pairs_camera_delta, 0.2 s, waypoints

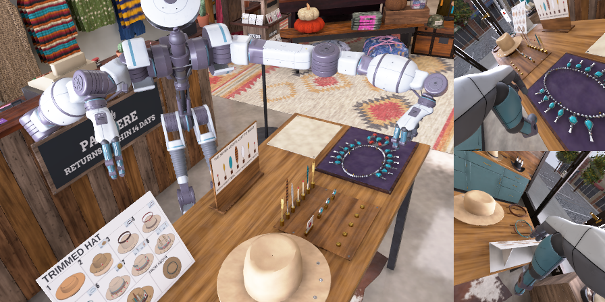R -348 27 1231, 10 82 56, 27 52 -81, 119, tips 21 -14 152, 30 130 154, 6 130 155. L 713 -31 1562, 11 81 58, 79 -42 44, 37, tips 21 -19 142, 22 -98 145, 9 -55 92. Base. Camera 1067, -10 -82 -56

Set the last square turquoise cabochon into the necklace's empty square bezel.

R: position x=+0 y=+0 z=+0 rotation rx=+0.0 ry=+0.0 rz=-0.1 thumb thumb_x=+0 thumb_y=+0 thumb_z=+0 | L: position x=+5 y=-2 z=+1 rotation rx=+0.7 ry=+0.2 rz=-0.4 grip=+1 thumb thumb_x=+1 thumb_y=+1 thumb_z=+1 index index_x=+0 index_y=+0 index_z=+0 middle middle_x=+0 middle_y=+0 middle_z=+0 | base forward=+0 left=+0 turn_left=+0.0
